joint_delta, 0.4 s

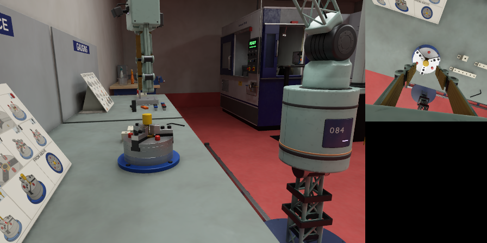R joints 78 35 101 0 45 2, 194 -751 256, 0 0 -100, -98 -18 0, 70. Torso joints 219. Camera 977 -755 307, -96 15 -22, 15 99 -1

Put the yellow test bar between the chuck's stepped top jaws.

done
